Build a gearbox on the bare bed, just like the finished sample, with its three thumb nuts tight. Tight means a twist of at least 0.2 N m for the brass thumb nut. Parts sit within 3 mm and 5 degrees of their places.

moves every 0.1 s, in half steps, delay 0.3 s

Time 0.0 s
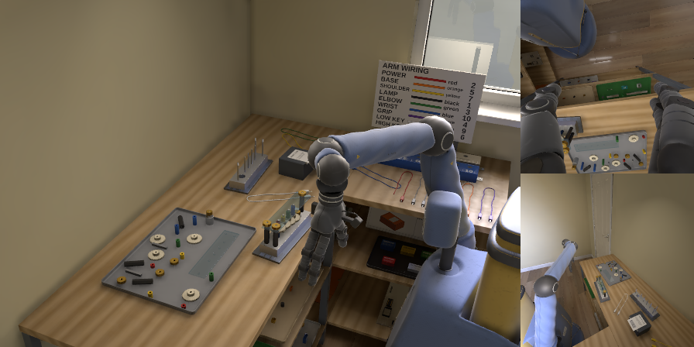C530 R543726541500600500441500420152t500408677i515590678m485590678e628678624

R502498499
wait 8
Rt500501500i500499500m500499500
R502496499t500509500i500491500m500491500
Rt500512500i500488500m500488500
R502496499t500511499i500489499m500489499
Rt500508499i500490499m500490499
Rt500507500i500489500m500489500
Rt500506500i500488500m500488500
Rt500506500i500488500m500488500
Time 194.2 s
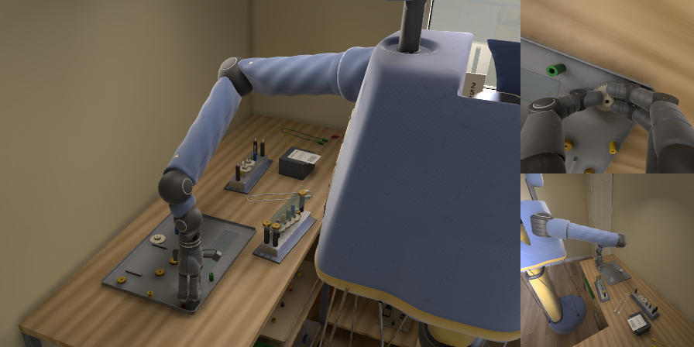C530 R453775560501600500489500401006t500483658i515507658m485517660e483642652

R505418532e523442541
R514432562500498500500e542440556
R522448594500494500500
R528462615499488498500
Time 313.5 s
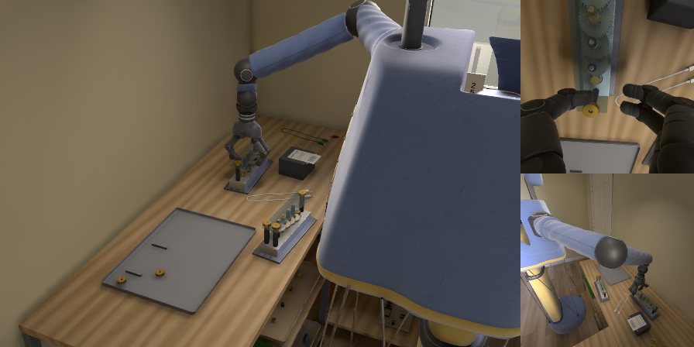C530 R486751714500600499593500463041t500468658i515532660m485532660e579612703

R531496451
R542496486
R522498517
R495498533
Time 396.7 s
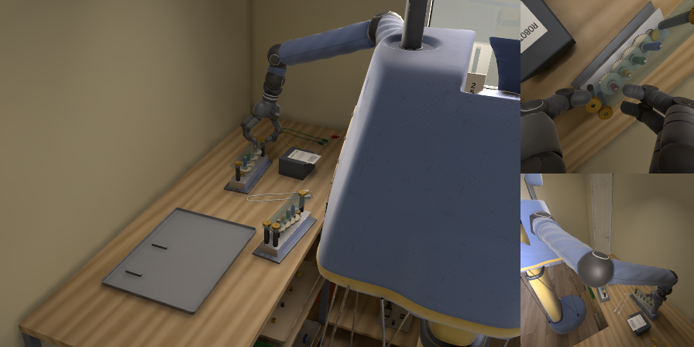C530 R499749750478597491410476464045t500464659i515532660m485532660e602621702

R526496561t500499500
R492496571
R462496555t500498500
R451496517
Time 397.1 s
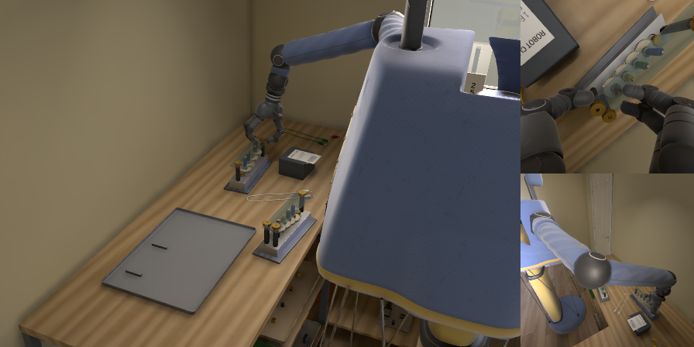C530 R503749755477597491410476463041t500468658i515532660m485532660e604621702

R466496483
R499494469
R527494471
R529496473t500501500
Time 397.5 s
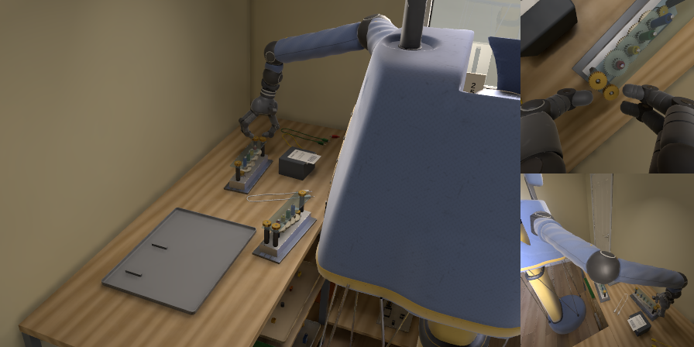C530 R496749762478597491410476464043t500466658i515532660m485532660e594623702

R516496470
R502496470t500503500e504496499
R495496468
R484496467
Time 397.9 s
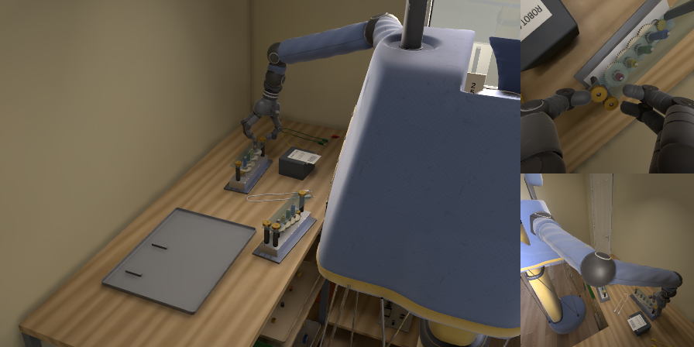C530 R500749756478597491410476463045t500465659i515532660m485532660e601622702

R480496468t500504499
R498496473t500505499
R526496488
R535496527t500501500
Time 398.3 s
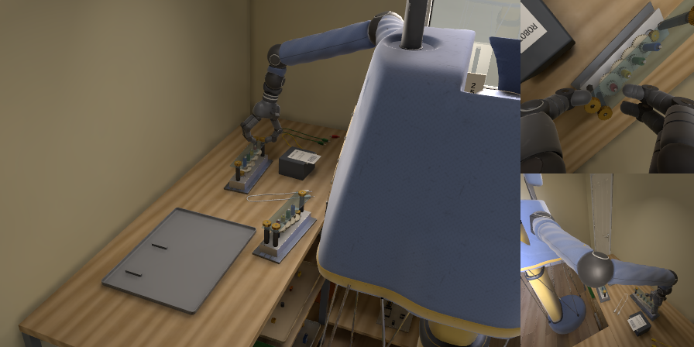C530 R499749750478597491410476464045t500465659i515532660m485532660e602621702

R527496563t500499500
R511498551t500498500
R503498518
hold
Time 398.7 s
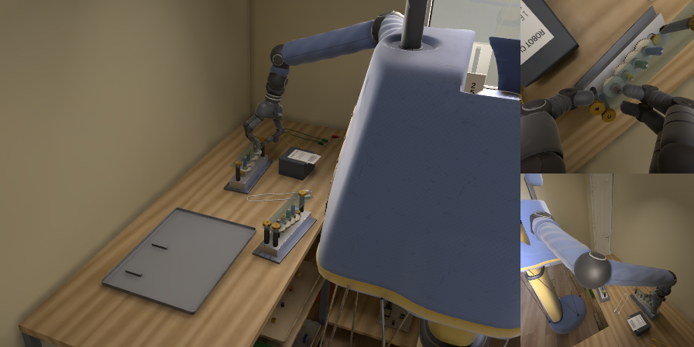C530 R503748755477597491410476463041t500468658i515532660m485532660e604621702

hold
hold
hold
hold
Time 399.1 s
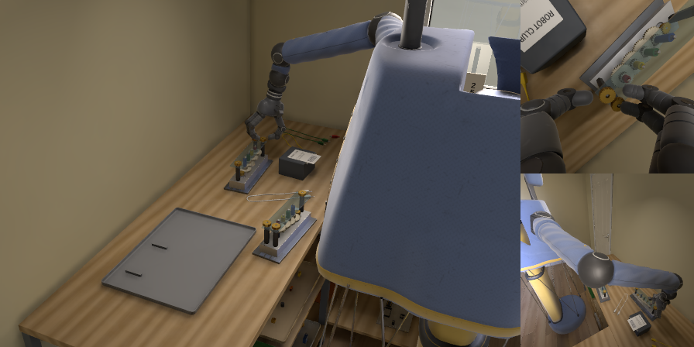C530 R504749758478597491410476463043t500467658i515532660m485532660e603621702

hold
R501496498
R490496509
R469496530
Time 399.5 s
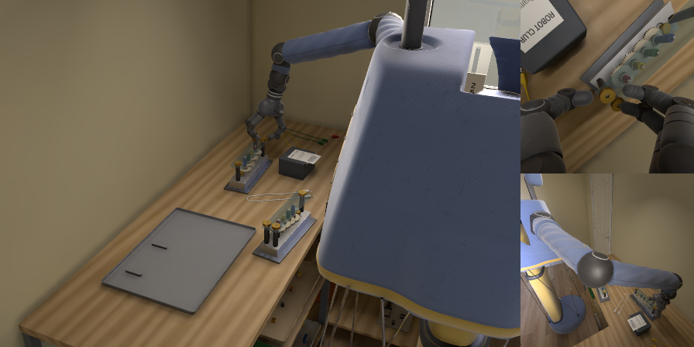C530 R504749758478597491410476463043t500467658i515532660m485532660e603621702

R457496525
R460496497
R484496475
R514494471e515496500
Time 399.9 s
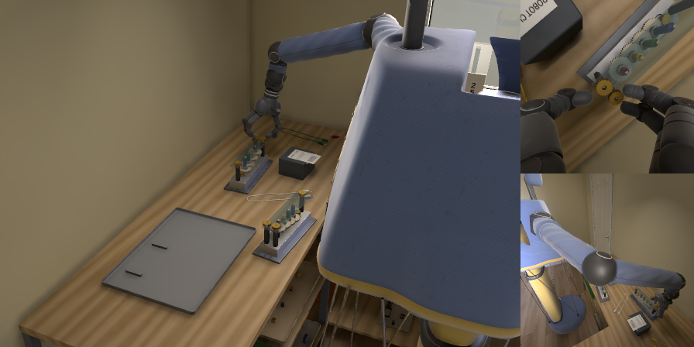C530 R498749762477597491410476463043t500467658i515532660m485532660e595623702

R532494474e527492498
R524494470t500501500
R509494468
R499496469t500502500
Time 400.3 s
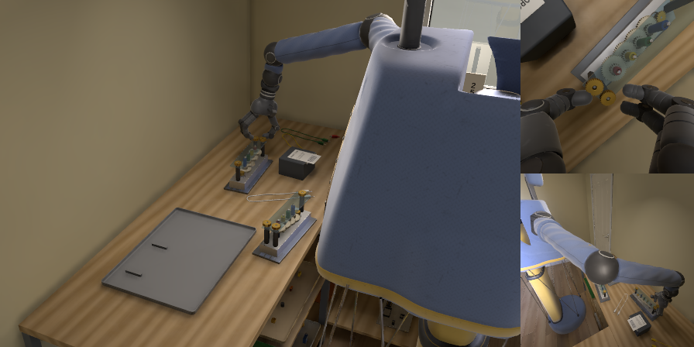C530 R499749759478597491410476463044t500465659i515532660m485532660e599621702

R489498470
R480498468t500504499
R487496470t500505499
R512494476
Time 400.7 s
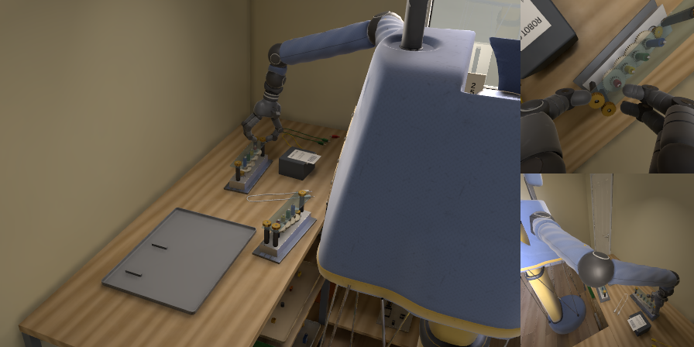C530 R500749753478597492410476464046t500464659i515532660m485532660e602621702

R533496505t500504499
R536496546t500500499
R512496569t500498500
R474496568
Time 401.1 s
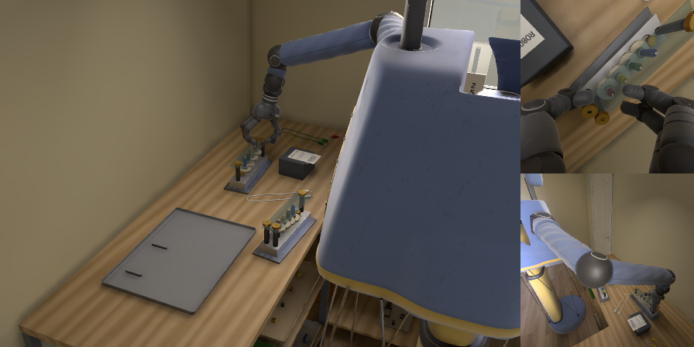C530 R501749750478597492410476463041t500468658i515532660m485532660e605620702

R453496537
R456496499
R482494474
R514492469e518494497
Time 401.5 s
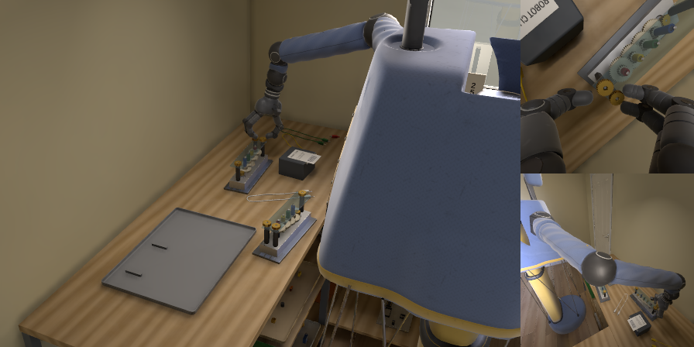C530 R498749763477597490410475463043t500467658i515532660m485532660e595623702

R531494472e527492498
R524496470
R508498471t500502500
R499498469
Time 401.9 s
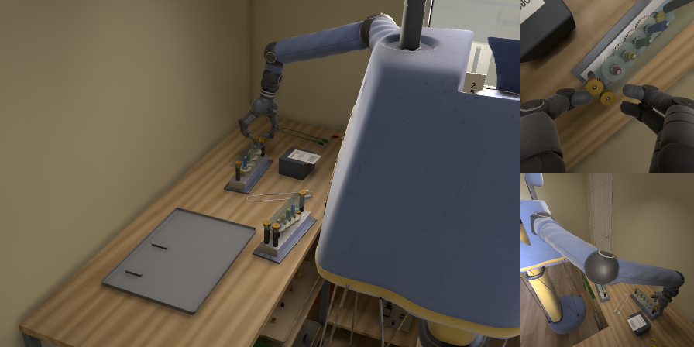C530 R498749759478597491410476463045t500465659i515532660m485532660e597622702

R490498467t500503500
R480496468t500504499
R487496470t500505499
R512496476
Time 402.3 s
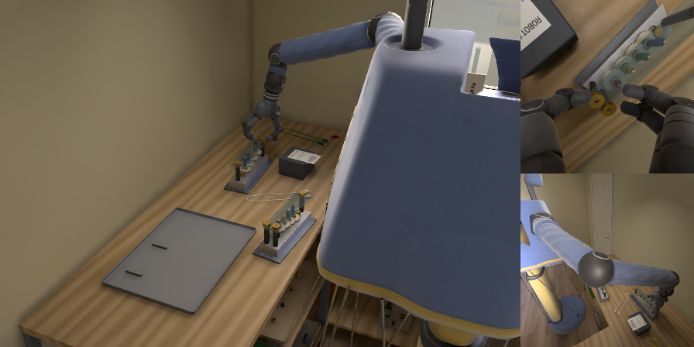C530 R500749754478597492410476463046t500464659i515532660m485532660e602621702

R532496503t500504499
R535496546t500499500
R510496570
R474498568
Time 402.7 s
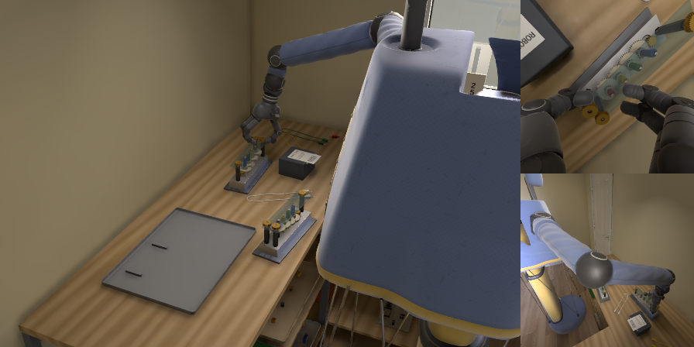C530 R501749750478597492410476463041t500468658i515532660m485532660e606620702

R453496537
R456496499
R484494474
R516494468
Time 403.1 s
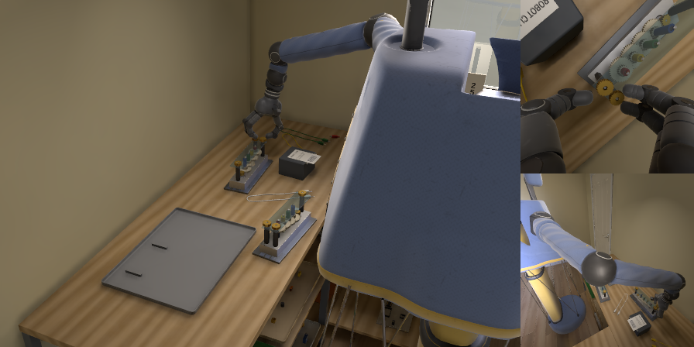C530 R498749763477597490410475463043t500467658i515532660m485532660e595623702

R530494474e524490497
R523496470e516492499
R507496469
R499498469
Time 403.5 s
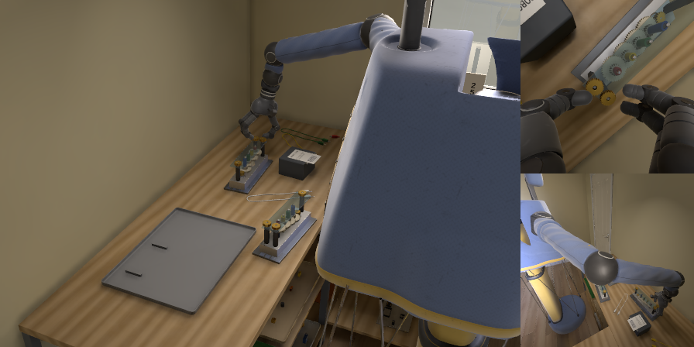C530 R499749758478597491410476463044t500465659i515532660m485532660e599622702

R489496470t500503499
R480498468t500504499
R489498470t500505499
R511496474t500506499
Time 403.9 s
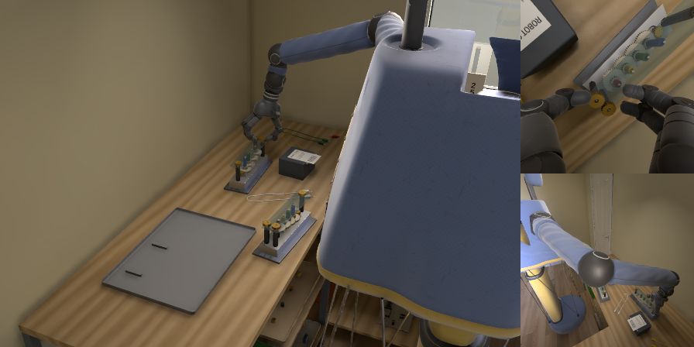C530 R500749754478597492410476463046t500464659i515532660m485532660e602621702

R530496504
R529496550t500500501
R519496563t500498500
R506496534
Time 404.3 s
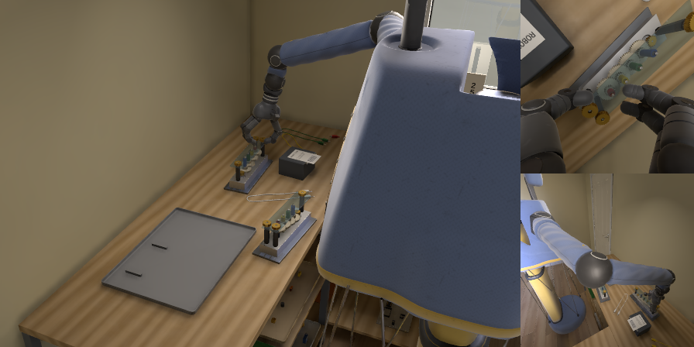C530 R501749750478597492410476463041t500468658i515532660m485532660e605620702

R502496506
hold
hold
R501496496
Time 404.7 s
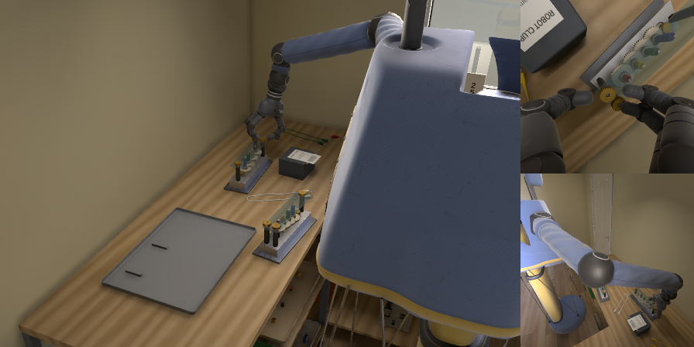C530 R503749758478597491410476463043t500467658i515532660m485532660e602621702

hold
hold
hold
R480496516
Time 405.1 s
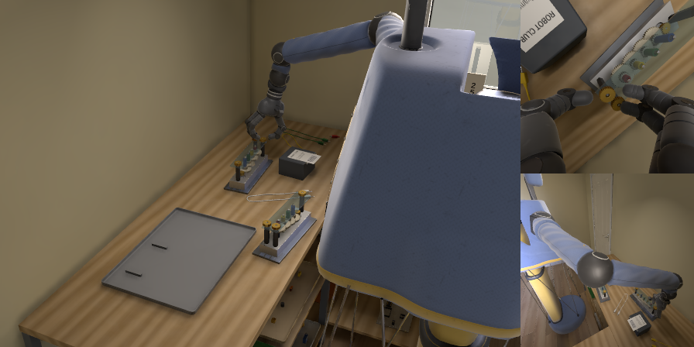C530 R504749758478597491410476463043t500467658i515532660m485532660e603621702

R462496532
R454496514
R468496484
R499494469
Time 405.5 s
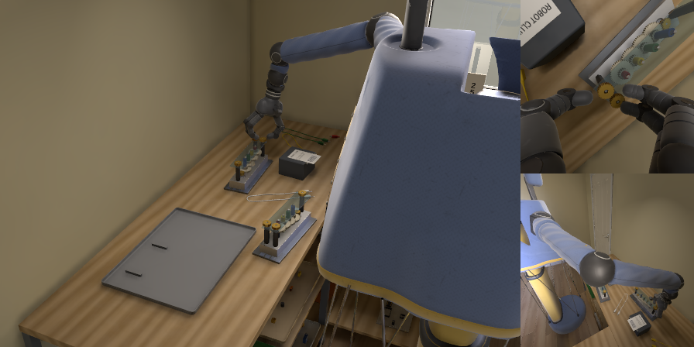C530 R500749762477597491410476463043t500467658i515532660m485532660e596622702

R527494471
R531496470t500501500
R516496470
R502496470t500503500
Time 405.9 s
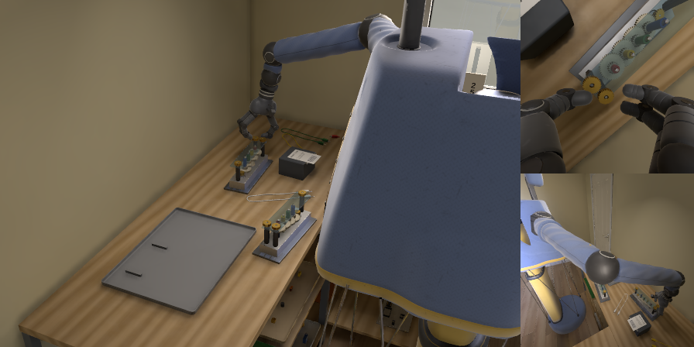C530 R498749759478597491410476463045t500465659i515532660m485532660e598622702

R493496469
R484498467t500504499
R481496470t500505499
R499496475t500506499
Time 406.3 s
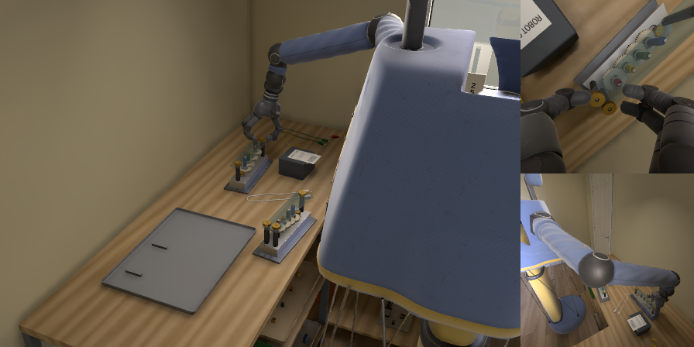C530 R500749753478597491410476463046t500464659i515532660m485532660e602622702

R525496486
R538498524t500502499e506496498
R528496560t500498500e475502501
R492494571e437510504
